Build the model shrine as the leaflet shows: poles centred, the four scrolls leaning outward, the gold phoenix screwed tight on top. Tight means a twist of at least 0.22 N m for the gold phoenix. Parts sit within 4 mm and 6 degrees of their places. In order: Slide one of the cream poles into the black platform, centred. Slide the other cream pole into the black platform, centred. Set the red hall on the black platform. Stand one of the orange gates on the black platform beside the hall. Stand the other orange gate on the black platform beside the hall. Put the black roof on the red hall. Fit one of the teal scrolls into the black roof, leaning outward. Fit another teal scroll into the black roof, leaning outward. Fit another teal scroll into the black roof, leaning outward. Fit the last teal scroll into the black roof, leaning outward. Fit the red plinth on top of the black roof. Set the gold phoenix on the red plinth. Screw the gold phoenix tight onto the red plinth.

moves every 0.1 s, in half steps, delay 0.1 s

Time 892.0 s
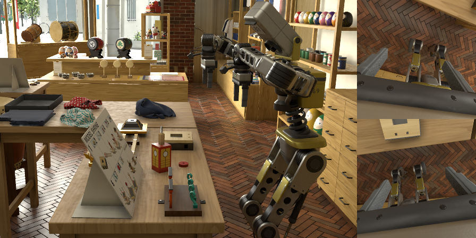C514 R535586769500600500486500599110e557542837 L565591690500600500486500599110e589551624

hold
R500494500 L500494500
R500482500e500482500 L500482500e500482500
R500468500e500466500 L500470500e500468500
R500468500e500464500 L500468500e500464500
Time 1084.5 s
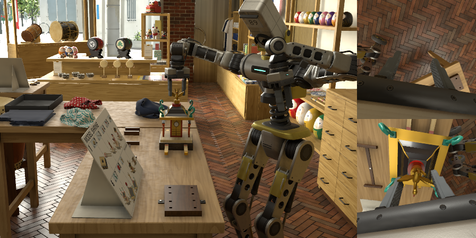C514 R499596755500600500598500518057e511544826 L594579615520597485439500420060e652544630

R500500500500608500500
R500500500500610500500
R500500500500610500500e503488500
R500500500500606500500
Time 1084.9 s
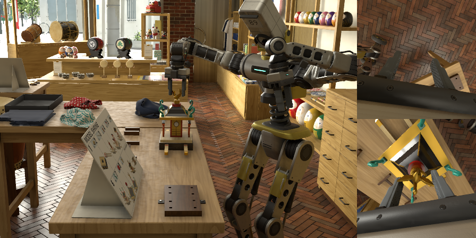C514 R499596755500600500587500450057e511544826 L594579615520597485439500420060e652544630

R500500500500592500500
R500500500500570500527
R498500499500514500500
R500500500500458500500
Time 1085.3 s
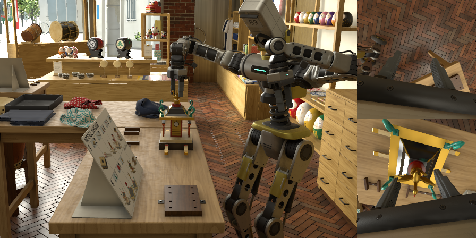C514 R498596755500600500548500412084e512542826 L594579615520597485439500420060e652544630

R500500500500418500500e500502500
R500500500500400500500
R500500500500392500500
R500500500500392500500
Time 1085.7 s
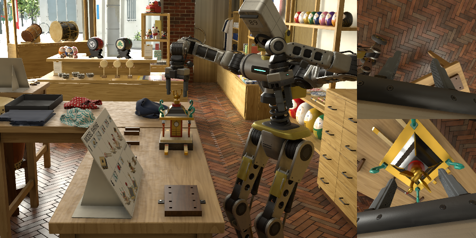C514 R499596755500600500593500462084e512543826 L594579615520597485439500420060e652544630

R500500500500392500500e499504502
R500500500500392500500
R500500500500390500500
R500500500500390500500e500502503
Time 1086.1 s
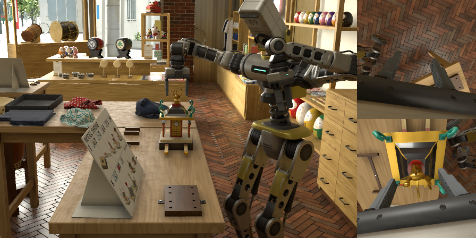C514 R499596755500600500595500531084e511544826 L594579615520597485439500420060e652544630

R500500500500392500500
R500500500500392500500
R500500500500392500500
R500500500500392500500
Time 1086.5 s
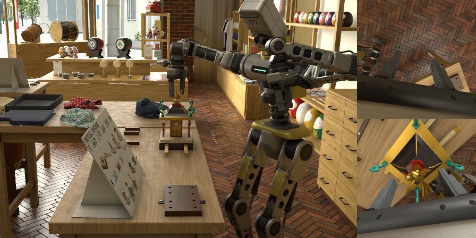C514 R498596755500600500535500594084e511546826 L594579615520597485439500420060e652544630

R500500500500390500500e500500500
R500500500500392500500
R500500500500406500500
R500502500500426500500
